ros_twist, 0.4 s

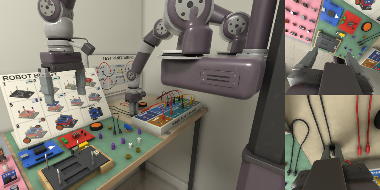R 472 -1 14, 0 0 -100, 7 -100 0, 19. L 309 401 233, 1 0 -100, 30 -95 0, 94. Base. Camera -158 550 358, 68 -68 -27, -70 -71 1

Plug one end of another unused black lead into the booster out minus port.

right_twist: {linear: {x: -0.001, y: -0.001, z: 0.000}, angular: {x: 0.00, y: 0.00, z: 0.00}}
right_gripper: {position: 0.015}
left_twist: {linear: {x: 0.000, y: 0.000, z: 0.000}, angular: {x: 0.00, y: 0.00, z: 0.00}}
left_gripper: {position: 0.094}
cmd_vel: {linear: {x: 0.000, y: 0.000}, angular: {z: 0.000}}
